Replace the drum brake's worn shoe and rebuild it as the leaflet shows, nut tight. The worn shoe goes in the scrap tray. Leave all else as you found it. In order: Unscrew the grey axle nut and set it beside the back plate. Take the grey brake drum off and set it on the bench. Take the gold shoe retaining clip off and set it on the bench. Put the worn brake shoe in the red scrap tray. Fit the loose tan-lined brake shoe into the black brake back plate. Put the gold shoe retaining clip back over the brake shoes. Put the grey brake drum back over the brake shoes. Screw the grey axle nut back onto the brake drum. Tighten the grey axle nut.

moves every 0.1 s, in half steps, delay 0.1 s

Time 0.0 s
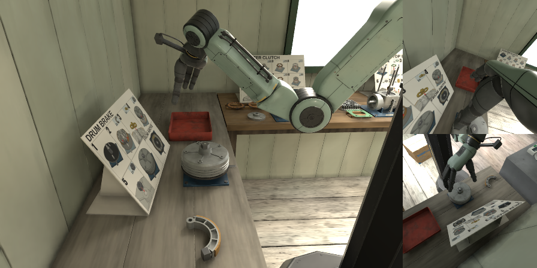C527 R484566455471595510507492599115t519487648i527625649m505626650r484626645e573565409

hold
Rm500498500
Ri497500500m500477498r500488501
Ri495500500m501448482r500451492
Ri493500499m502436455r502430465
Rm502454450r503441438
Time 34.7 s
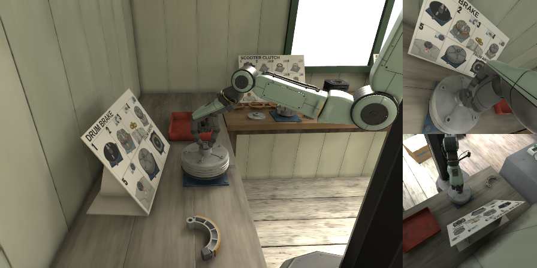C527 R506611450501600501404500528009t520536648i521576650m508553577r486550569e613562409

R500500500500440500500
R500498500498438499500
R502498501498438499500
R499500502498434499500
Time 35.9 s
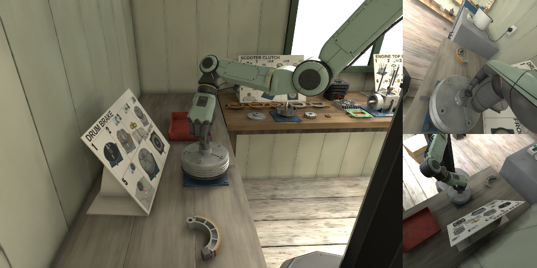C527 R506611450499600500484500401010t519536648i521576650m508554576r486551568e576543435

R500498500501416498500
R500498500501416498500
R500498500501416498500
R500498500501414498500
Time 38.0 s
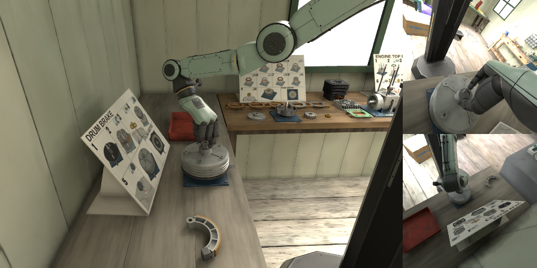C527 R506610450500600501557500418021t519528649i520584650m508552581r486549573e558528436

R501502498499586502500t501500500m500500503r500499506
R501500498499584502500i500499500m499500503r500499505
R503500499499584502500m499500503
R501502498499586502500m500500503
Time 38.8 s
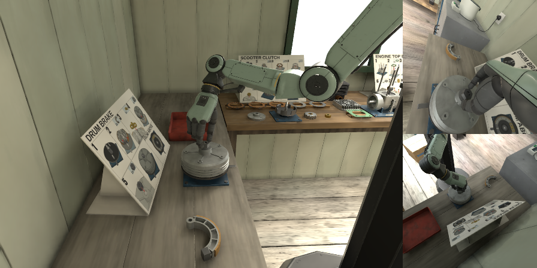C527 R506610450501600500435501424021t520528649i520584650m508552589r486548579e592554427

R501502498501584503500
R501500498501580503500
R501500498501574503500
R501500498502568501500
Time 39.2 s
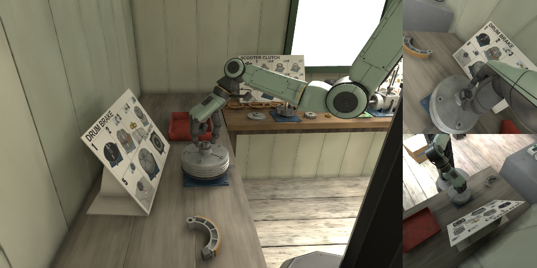C527 R506610450501600500403500474021t520528649i520584650m508552589r486548579e606560416

R498500499502564501500
R498500499502562501500
R501500498502558501500
R501500498502556501500
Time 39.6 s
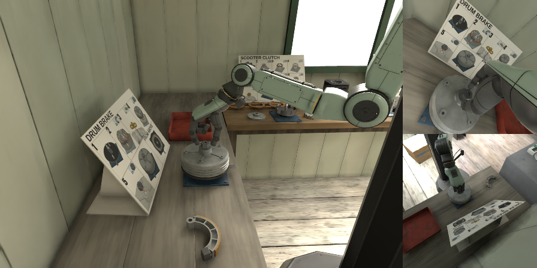C527 R506610450501600500402501521021t520528649i520584650m508552589r486548579e613562410

R500500500502556501500
R500500500502556501500
R499500497502556501500
R498500499500556500500
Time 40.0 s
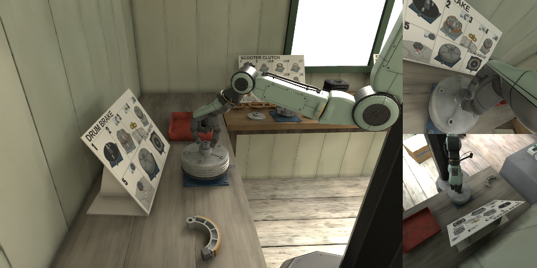C527 R506610450500600500420500560021t520528649i520584650m508552589r486548579e614563407

R500500500501556498500
R500500500501560498500
R498500499501564498500
R498500499501566498500
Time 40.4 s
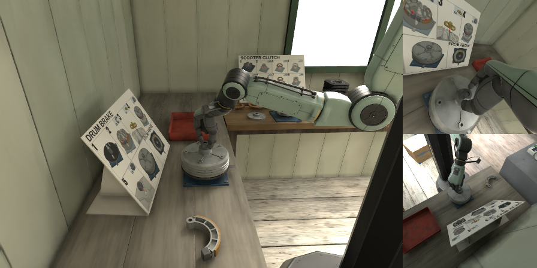C527 R506610450500600500455500589021t520528649i520584650m508552589r486548579e608562407

R499502497501570498500
R499502497501574498500
R500498500501556498500
R500498500499526497500
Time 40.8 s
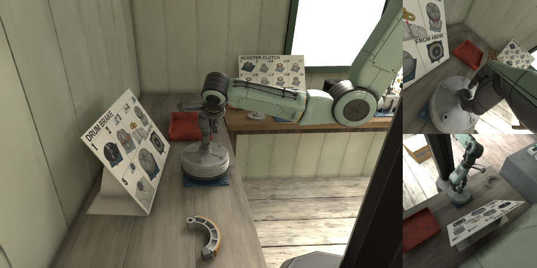C527 R506610450499600501503499600021t520528649i520584650m508552589r486548579e595558407

hold
hold
Rt500501500
Rt500504500i500497500
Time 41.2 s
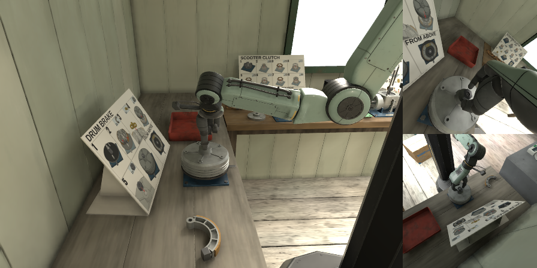C527 R506610450500600500506500600021t520528649i520584650m508552589r486548579e594558407

Rt500505500i501495500
Rt500505500
Rt499505500i500495500
R500500500t500504500i500496500
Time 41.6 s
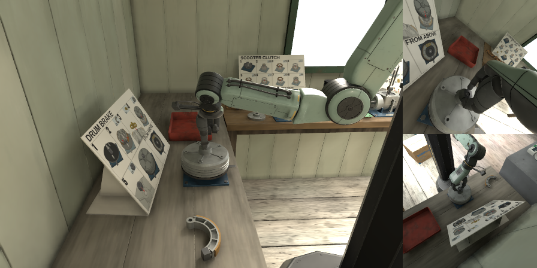C527 R506610450500600500505500600013t520534649i521579650m508552589r486548579e594558407

R500500500500494500500t500499500i500495500
R500500500500466500500t500501500i500499500
R500500500499438502500t501511497i502491497m500500498r500500499
R502500501499428502500t502521494i503482494m500500496r500500496
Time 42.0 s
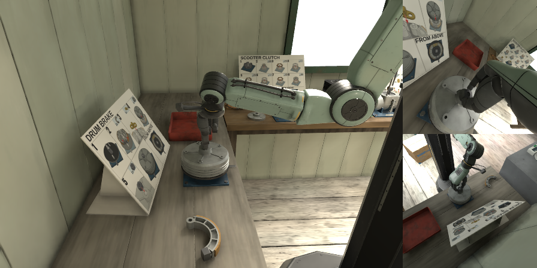C527 R506611450501600500481501598011t520535649i521578650m508552589r486548579e600560407

R502498501501430503500t502526491i504475491
R500498500501432503500m500500496r500500496
R500498500499434502500m500500496r500500497
R502498501499440502500m500500496r500500497
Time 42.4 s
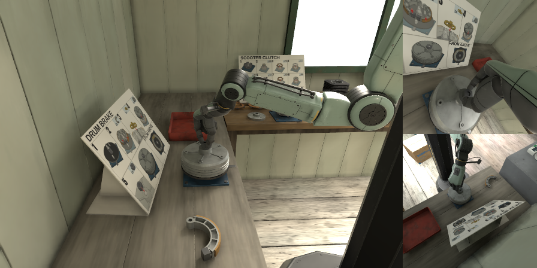C527 R506611450501600500435501576009t520536648i521577650m508552584r486548574e611562407

R502498501501444503500m500500496r500501497
R500498500501444503500
R500498500500444500500t502524492m500500496r500501497
R499498502500444500500
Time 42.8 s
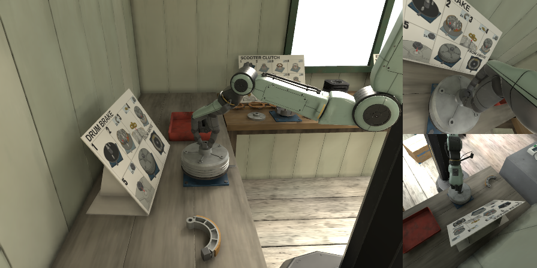C527 R506611450501600501409500542009t520537648i521577650m508553579r486549571e614563408

R499498502499444502500m500501497r500501497
R502498501499442502500
R500498500498440499500
R499498502498438499500m500501499r500502499
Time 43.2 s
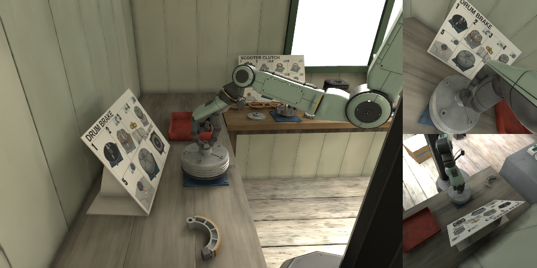C527 R506611450500600501400500499010t519537648i521577650m508554577r486550568e610562412

R499498502498436499500
R500498500500432500500
R500498500500426500500
R499498502498422499500
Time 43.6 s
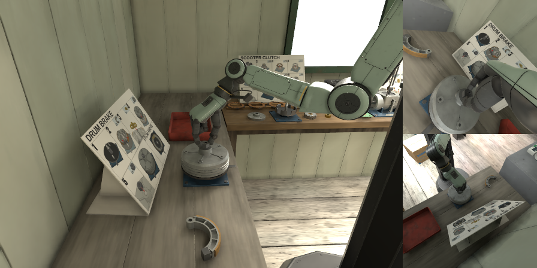C527 R506611450500600501414500450010t519537648i521577650m508554576r486552567e601558420

R499498502498416499500
R499498502498412499500
R500498500499412497500
R500498500499414497500
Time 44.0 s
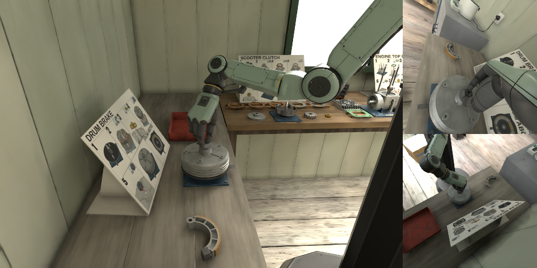C527 R506611450499600501462500408010t519537648i521577650m508554576r486552567e585549432

R500498500499414497500
R500498500499414497500
R500498500501416498500
R500498500501416498500
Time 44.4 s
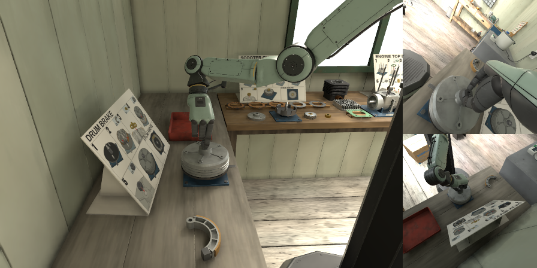C527 R506611450499600500525500403010t519537648i521577650m508554576r486552567e567536437

R500498500501416498500
R500498500501414498500
R500498500501412498500
R500498500503434499500
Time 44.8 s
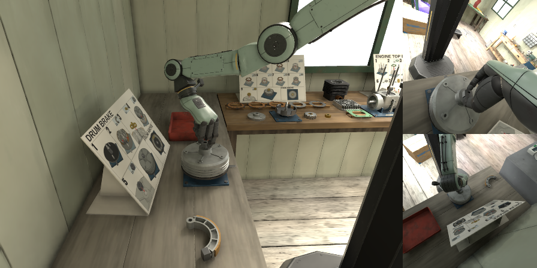C527 R506611450499600499579500439010t519537648i521577650m508554576r486552567e553524434

R501498498503472499500
hold
R500498500501500498500
hold
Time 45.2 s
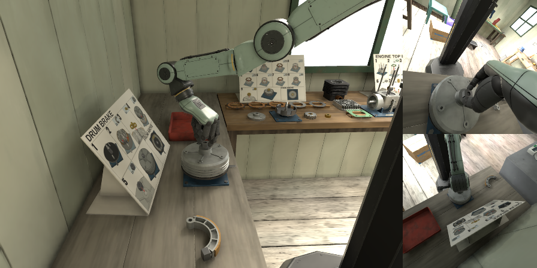C527 R506610450500600499586500449010t519536648i521577650m508554576r486552567e552523432

hold
hold
hold
Rt502517495i503483495
Rt501505499i501495499
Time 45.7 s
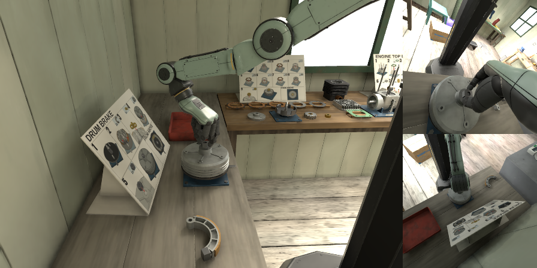C527 R506610450500600500586500449011t519536649i521577650m508554576r486552567e552523432

Rt500499500i500501500
hold
Rt500499500
R500500500500506500500i500501500
R500500500500536500500t500497500i499503500
R502500501500570500500t500494500i499506500m500499504r500498504
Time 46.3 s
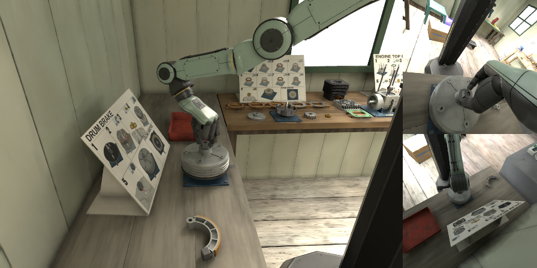C527 R506610450500600500579500439015t519533649i520580650m508554576r486552567e553523434

R502500501500586500500i499504500m500499507r500497507
R502500501499588502500t500497500m500500507r500497508
R500500500499586502500m500500504r500498507
R501502498499586502500m500500503r500499505
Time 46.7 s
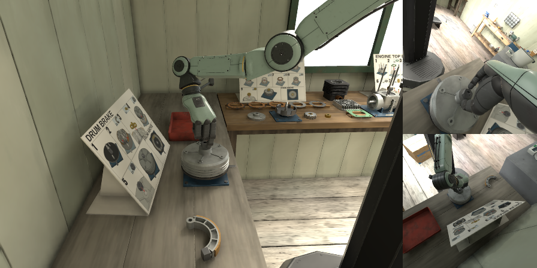C527 R506610450500600501527501404021t519528649i520584650m508553583r486548576e566535437

R501502498499586502500m500500503r500500504
R503500499499588502500
R503500499499590502500m500500503
R501502498499590502500
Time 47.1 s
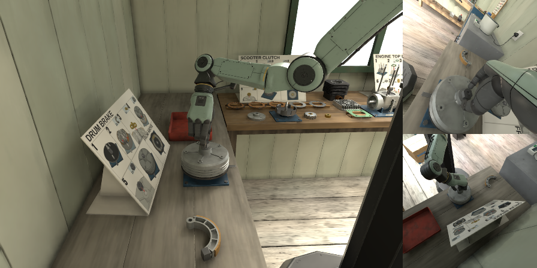C527 R506610450501600501462501408022t519528649i520584650m508553586r486548580e584549432

R501502498499588502500m499500502
R501500498501584503500m499500502
R501500498501580503500
R501500498502578501500
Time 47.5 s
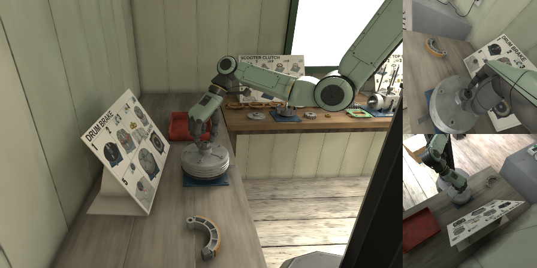C527 R506610450501600500414500449021t519528649i520584650m508553589r486548580e600558421

R500500500502574501500m500500501
R498500499501568503500
R499500497501564503500
R501500498502562501500
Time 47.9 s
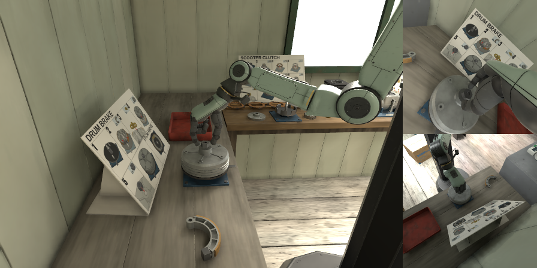C527 R506610450500600499400500499021t519528649i520584650m508553589r486548580e610562412

R500500500502558501500
R500500500502556501500
R501500498502558501500
R499500497502558501500
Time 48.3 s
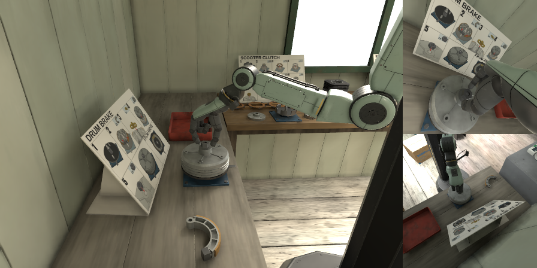C527 R506610450500600500409500542021t519528649i520584650m508553589r486548580e614563408

R498500499500556500500
R500500500501556498500
R500500500501558498500
R498500499501560498500
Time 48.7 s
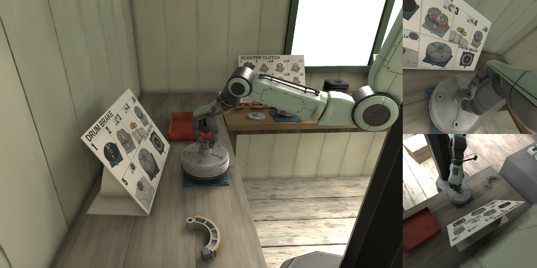C527 R506610450500600499436500577021t519528649i520584650m508553589r486548580e611562407

R498500499501562498500
R500500500501566498500
R500500500501572498500
R498500499501576498500
